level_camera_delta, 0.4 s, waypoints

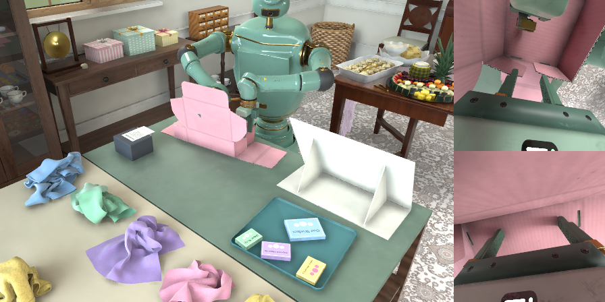R -57 828 1452, -11 98 -19, -86 0 51, 110. L 87 757 1408, -1 100 0, 53 1 85, 46. Base. Camera 1625, 0 52 86, 100 -1 0

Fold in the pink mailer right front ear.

R499488507501501500501 L498512497501500499502 B500500499
